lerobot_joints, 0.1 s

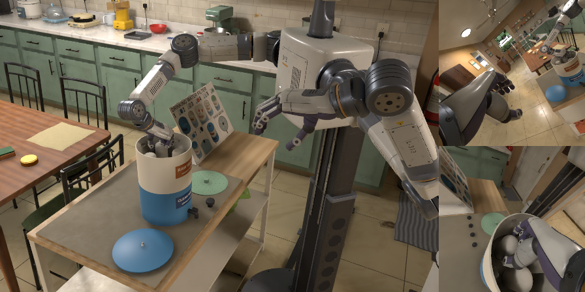R joints 87 23 -115 66 114 -100 -136, 514 -218 1071, 1 -23 -97, -100 -1 0, 34, tips 16 12 125, 15 80 126, 6 44 65, -10 42 57, -22 41 52. L joints -2 70 52 108 115 -89 -24, 394 428 1432, 30 -28 -91, -66 63 -41, 50, tips 15 -14 125, 21 -79 125, 4 -79 125, -13 -80 121, -27 -82 110. Torso joints 918. Base. Camera 722 1020 1776, -29 -82 -49, -95 32 3
{"right_j1.pos": 86.6, "right_j2.pos": 22.8, "right_j3.pos": -114.8, "right_j4.pos": 66.4, "right_j5.pos": 113.5, "right_j6.pos": -100.5, "right_j7.pos": -135.8, "right_grip.pos": 36, "right_thumb_x.pos": 15.7, "right_thumb_y.pos": 12.5, "right_thumb_z.pos": 124.7, "right_index_x.pos": 15.3, "right_index_y.pos": 79.9, "right_index_z.pos": 125.6, "right_middle_x.pos": 6.2, "right_middle_y.pos": 43.8, "right_middle_z.pos": 65.4, "right_ring_x.pos": -9.9, "right_ring_y.pos": 42.2, "right_ring_z.pos": 57.4, "right_little_x.pos": -22.1, "right_little_y.pos": 40.9, "right_little_z.pos": 52.0, "left_j1.pos": -2.1, "left_j2.pos": 69.8, "left_j3.pos": 52.3, "left_j4.pos": 108.0, "left_j5.pos": 114.9, "left_j6.pos": -88.6, "left_j7.pos": -23.7, "left_grip.pos": 52, "left_thumb_x.pos": 14.8, "left_thumb_y.pos": -14.3, "left_thumb_z.pos": 124.7, "left_index_x.pos": 21.3, "left_index_y.pos": -79.5, "left_index_z.pos": 125.4, "left_middle_x.pos": 3.6, "left_middle_y.pos": -78.9, "left_middle_z.pos": 125.3, "left_ring_x.pos": -12.7, "left_ring_y.pos": -80.0, "left_ring_z.pos": 121.4, "left_little_x.pos": -27.4, "left_little_y.pos": -81.7, "left_little_z.pos": 109.6, "t1.pos": 918.5, "forward.pos": 0.0, "left.pos": 0.0, "turn_left.pos": 0.0}

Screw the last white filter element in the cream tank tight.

{"right_j1.pos": 86.6, "right_j2.pos": 22.8, "right_j3.pos": -114.7, "right_j4.pos": 66.5, "right_j5.pos": 113.5, "right_j6.pos": -100.5, "right_j7.pos": -135.8, "right_grip.pos": 37, "right_thumb_x.pos": 15.7, "right_thumb_y.pos": 10.8, "right_thumb_z.pos": 124.7, "right_index_x.pos": 15.3, "right_index_y.pos": 81.8, "right_index_z.pos": 125.5, "right_middle_x.pos": 6.1, "right_middle_y.pos": 42.8, "right_middle_z.pos": 72.4, "right_ring_x.pos": -9.9, "right_ring_y.pos": 40.9, "right_ring_z.pos": 61.9, "right_little_x.pos": -21.5, "right_little_y.pos": 39.9, "right_little_z.pos": 55.9, "left_j1.pos": -2.1, "left_j2.pos": 69.8, "left_j3.pos": 52.4, "left_j4.pos": 107.9, "left_j5.pos": 114.9, "left_j6.pos": -88.6, "left_j7.pos": -23.7, "left_grip.pos": 52, "left_thumb_x.pos": 14.7, "left_thumb_y.pos": -14.4, "left_thumb_z.pos": 124.7, "left_index_x.pos": 21.3, "left_index_y.pos": -79.4, "left_index_z.pos": 125.4, "left_middle_x.pos": 3.7, "left_middle_y.pos": -78.6, "left_middle_z.pos": 125.3, "left_ring_x.pos": -12.6, "left_ring_y.pos": -80.0, "left_ring_z.pos": 121.6, "left_little_x.pos": -27.5, "left_little_y.pos": -81.8, "left_little_z.pos": 109.5, "t1.pos": 918.5, "forward.pos": 0.0, "left.pos": 0.1, "turn_left.pos": 0.0}
